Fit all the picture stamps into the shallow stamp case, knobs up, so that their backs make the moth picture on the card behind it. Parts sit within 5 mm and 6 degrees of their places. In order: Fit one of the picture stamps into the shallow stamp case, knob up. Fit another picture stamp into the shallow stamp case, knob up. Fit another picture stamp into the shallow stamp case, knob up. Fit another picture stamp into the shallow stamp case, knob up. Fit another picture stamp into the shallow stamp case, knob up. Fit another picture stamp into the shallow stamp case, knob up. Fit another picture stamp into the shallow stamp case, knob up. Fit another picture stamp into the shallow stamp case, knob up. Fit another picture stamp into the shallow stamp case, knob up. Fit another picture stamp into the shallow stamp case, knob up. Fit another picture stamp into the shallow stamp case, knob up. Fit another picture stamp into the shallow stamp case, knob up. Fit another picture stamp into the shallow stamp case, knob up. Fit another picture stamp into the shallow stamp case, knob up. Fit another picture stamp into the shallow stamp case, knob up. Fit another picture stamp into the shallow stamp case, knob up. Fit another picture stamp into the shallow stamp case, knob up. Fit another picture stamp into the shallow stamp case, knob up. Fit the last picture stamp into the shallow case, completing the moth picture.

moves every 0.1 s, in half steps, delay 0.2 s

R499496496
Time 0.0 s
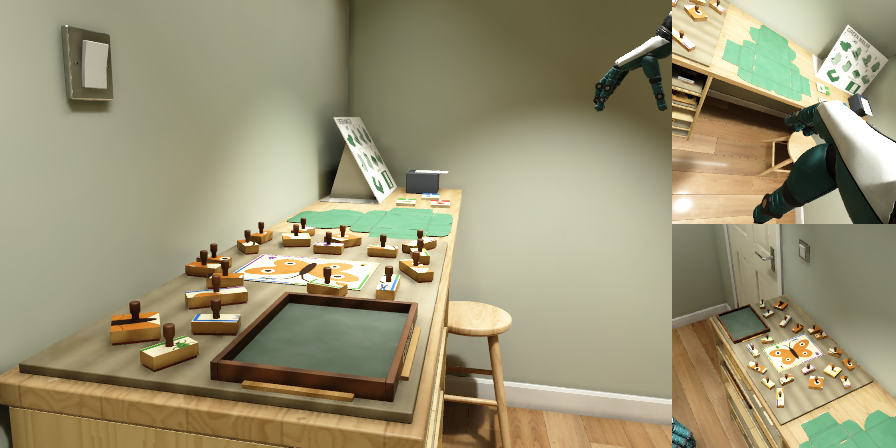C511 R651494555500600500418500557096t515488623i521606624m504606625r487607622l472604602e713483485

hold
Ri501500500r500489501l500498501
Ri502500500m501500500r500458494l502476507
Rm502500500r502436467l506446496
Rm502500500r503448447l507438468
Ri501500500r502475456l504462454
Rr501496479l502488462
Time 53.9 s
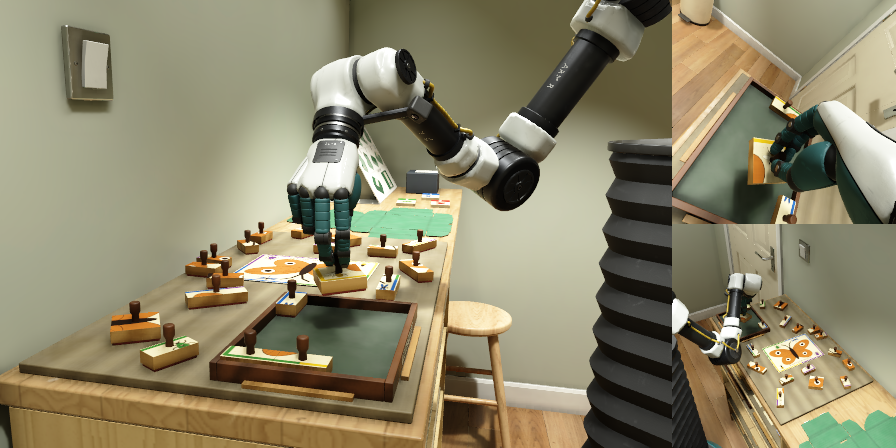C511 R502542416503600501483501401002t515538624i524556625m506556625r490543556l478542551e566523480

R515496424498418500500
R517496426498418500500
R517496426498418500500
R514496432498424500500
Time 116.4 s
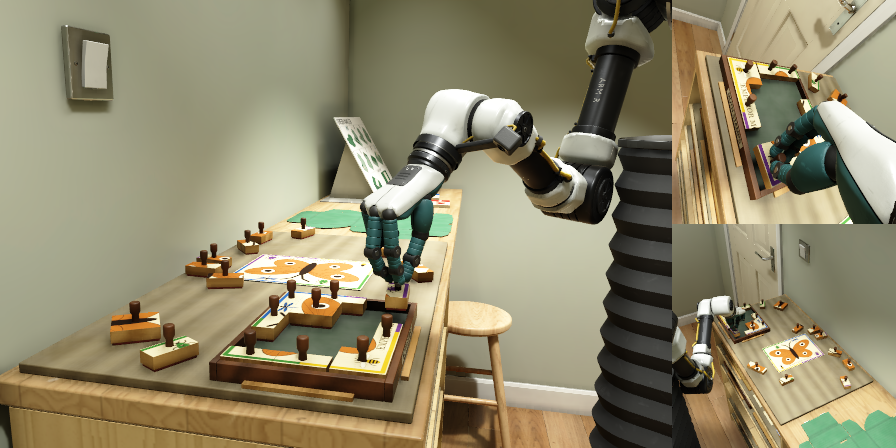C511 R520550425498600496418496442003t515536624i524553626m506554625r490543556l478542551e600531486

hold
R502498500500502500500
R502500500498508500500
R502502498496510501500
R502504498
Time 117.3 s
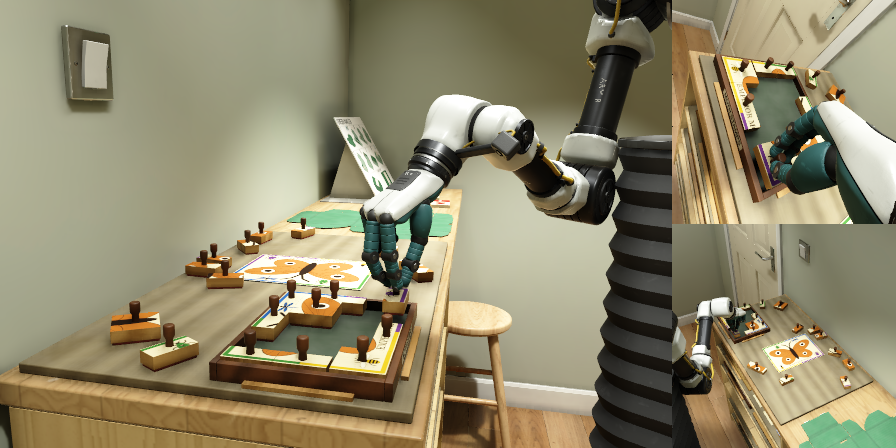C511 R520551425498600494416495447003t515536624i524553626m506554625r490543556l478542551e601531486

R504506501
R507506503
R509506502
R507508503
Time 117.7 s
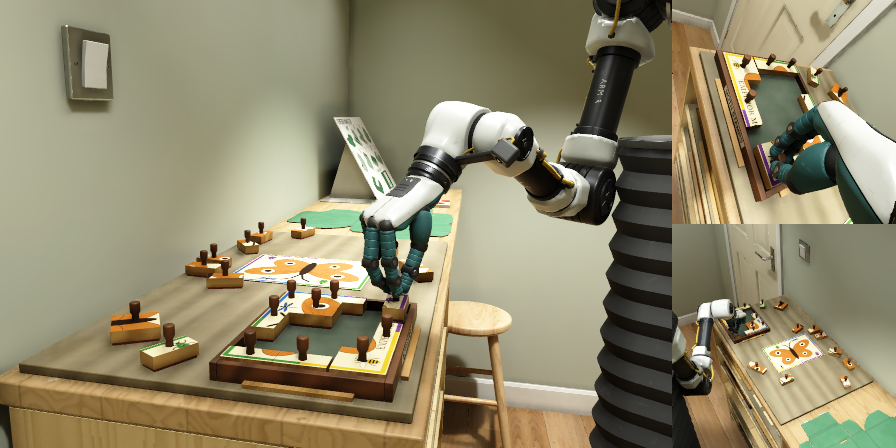C511 R520553425498600495416495446003t515536624i524553626m506554625r490543556l478542551e601532487

R504508501
hold
R502502500
hold
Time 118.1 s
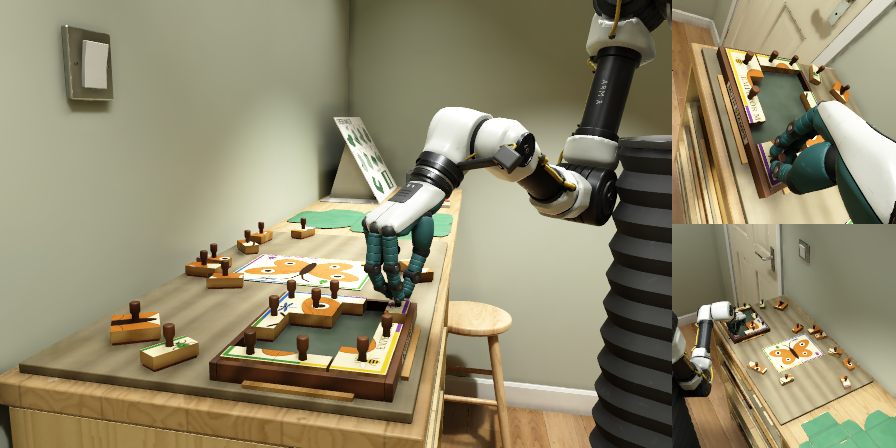C511 R521555426498600494416495446003t515537624i524554626m506554625r490543556l478542551e602532488

hold
Rt501508497i499494498m500497498
Rt500503499i500498499m500499499
Rt500499500i500501500m500501500
Rt500497500i500503500m500503500
Rt500495500i500505500m500505500
Rt500488500i500514500m500513500r500498504l500499504
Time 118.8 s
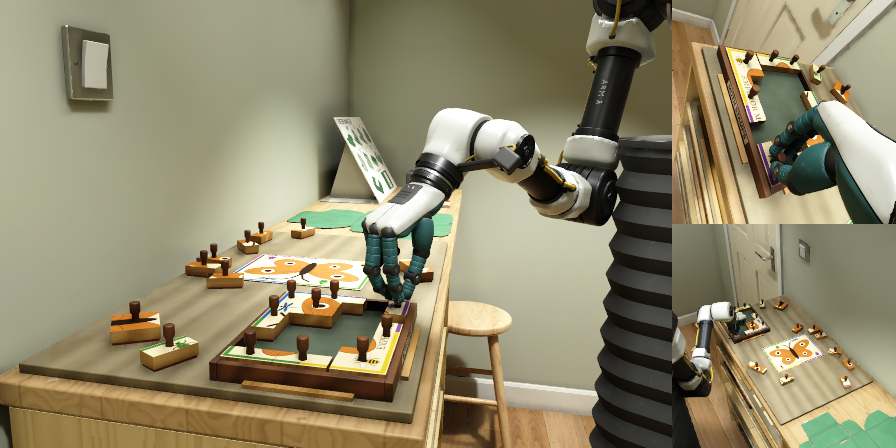C511 R521556426498600494416495446005t515535624i524555626m506555625r490543556l478542551e602532488

Rt500492500i500516499l500499503
Rt500496500i499509499m500507500r500498507l501498506
Ri499501499l500499503
Rr500500504
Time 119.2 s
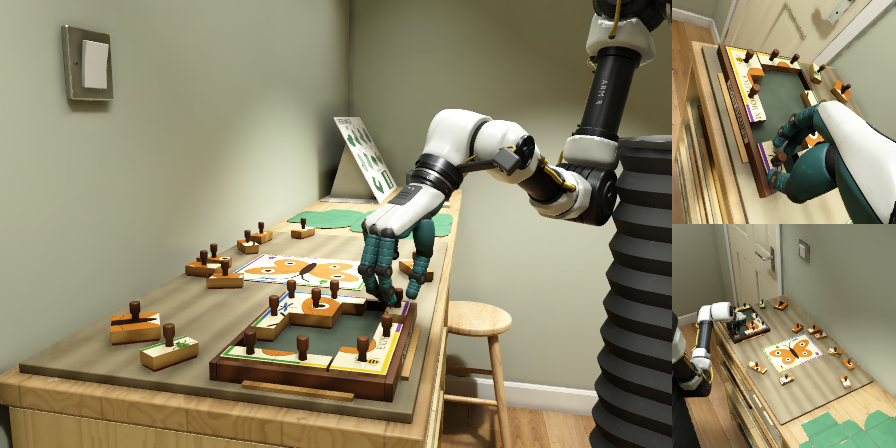C511 R521556426498600495416496446028t515526624i524569625m506567625r490541559l478541554e602532488

R504494499i500498500r500500502l500500502
R504488499r500500502
R502478500r500500502
R500468502500502500500l500500502
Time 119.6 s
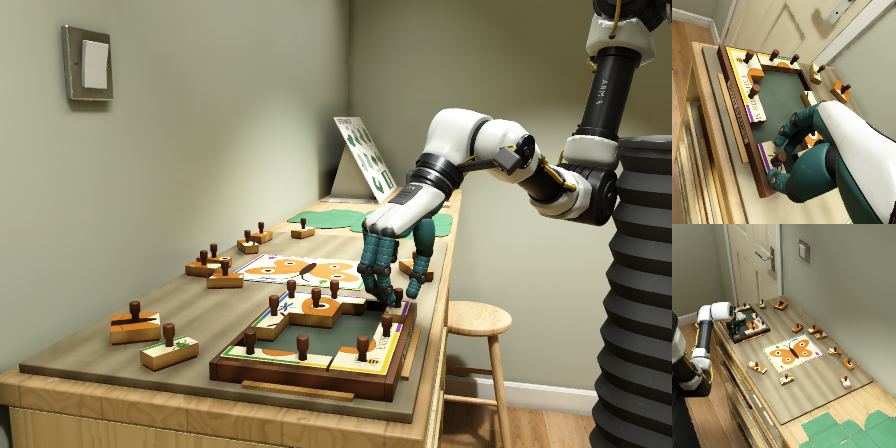C511 R521556426498600494416495446027t515526624i524568625m506568625r490541564l478540557e602532488

R501462504500504500500
R497468517500512500500
R494476534500522500500
R486486557500534498500l501500500
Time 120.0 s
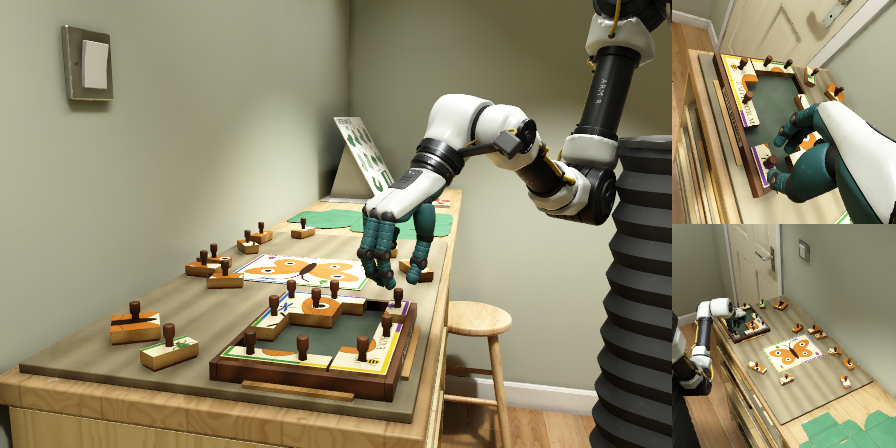C511 R521550426498600494415496448026t515526624i524567625m506568625r490541566l478539559e601532487

R481494577500546498500
R475498594501556496500
R474498600501560496500
R472496605502560498500
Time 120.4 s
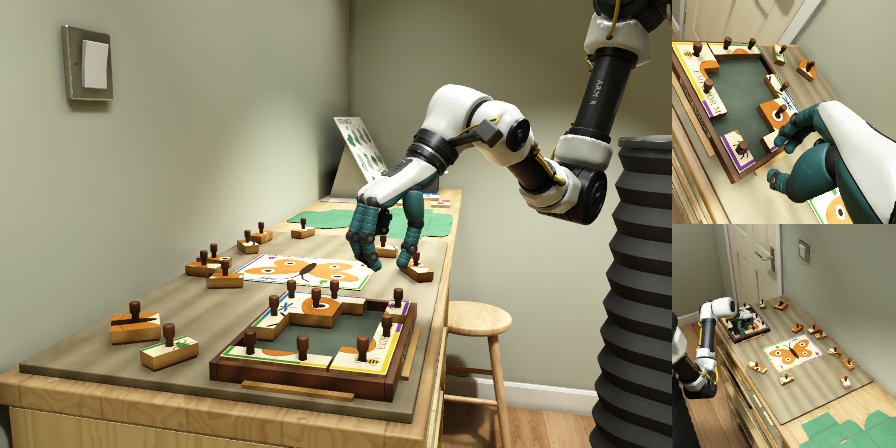C511 R517548438498600494404496471026t515526624i524567625m506568625r490541566l479539559e600532493

R472496605502560498500
R473496607502558498500
R471496607502558498500
R471496609502556498500
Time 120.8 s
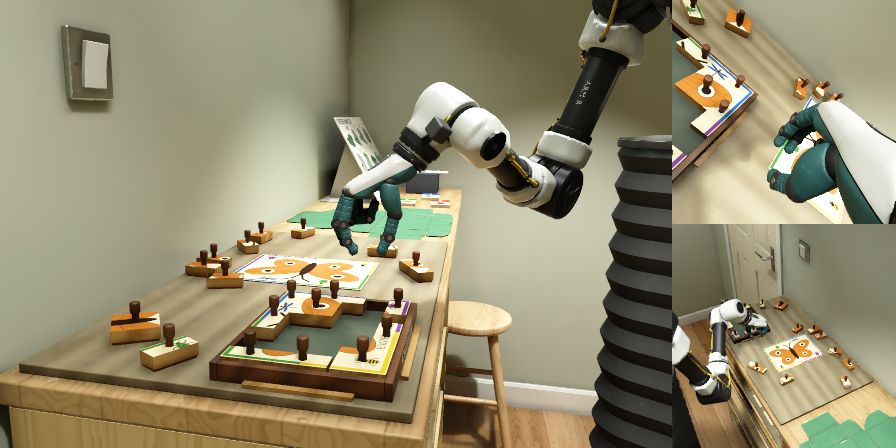C511 R511548459498600495401499512026t515526624i524567625m506568625r490541566l479539559e594531505

R469496609502556498500
R470496611502554498500
R470496611502554498500
R470496613502552498500
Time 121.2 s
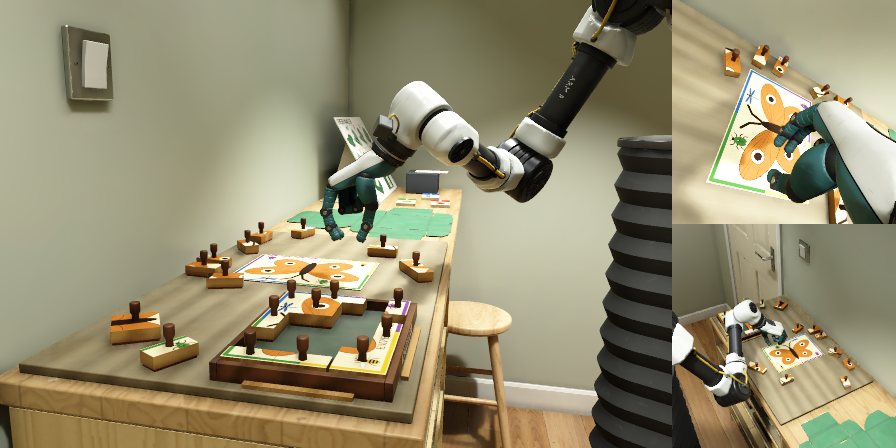C511 R506548478499600496410500544026t515526624i524567625m506568625r490541566l479539559e586525520

R470496615502552498500
R468496616502550500500
R468496616502548500500
R467496620504546499500
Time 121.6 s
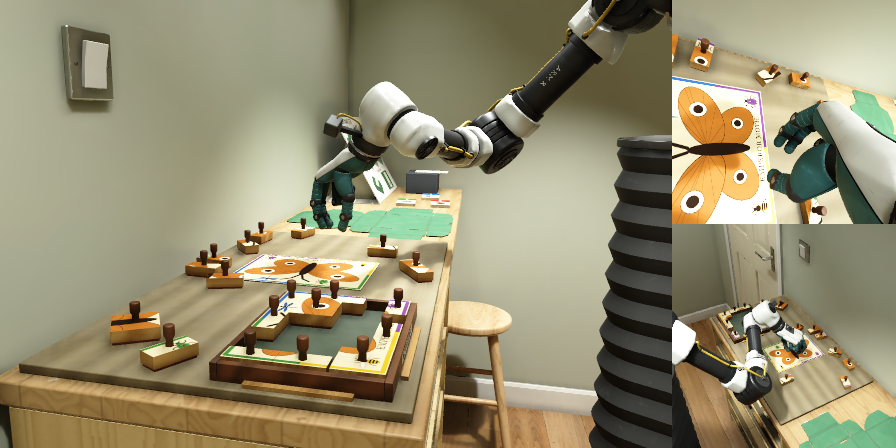C511 R498548504499600497435501576026t515526624i524567625m506568625r490541566l479539559e577514537

R467494620502546498500
R467496620502544498500
R469496620502542500500
R469498618502538500500
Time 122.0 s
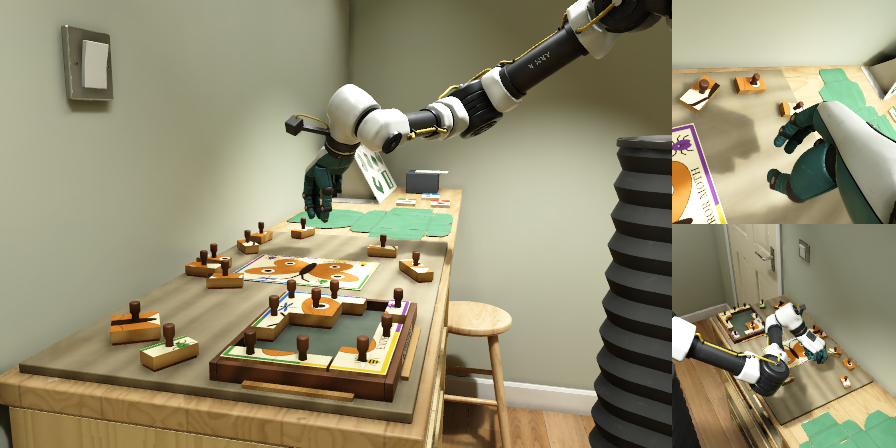C511 R491548527500600499462501592026t515526624i524567625m506568625r490541566l479539559e570497550

R471500609502534500500
R477506588502526500500
R486512566502520502500
R494514536
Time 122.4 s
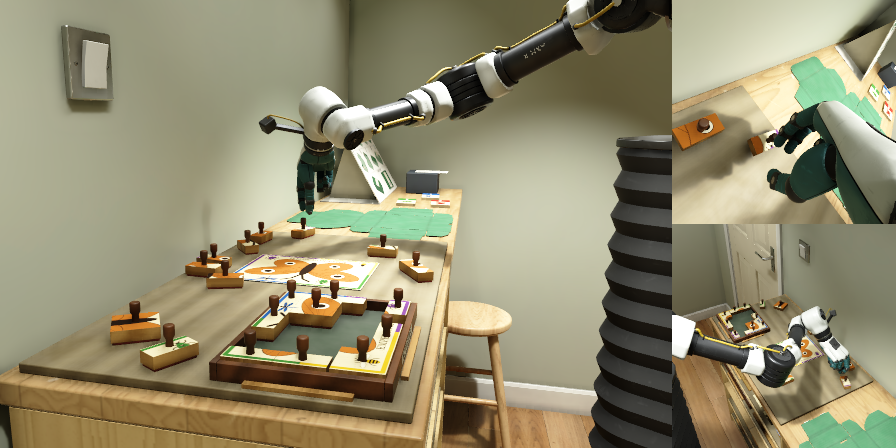C511 R485549550500600499486501599026t515526624i524567625m506568625r490541566l479539559e566488552

R499510516502504500500
R503504504
hold
R504496499500500502500
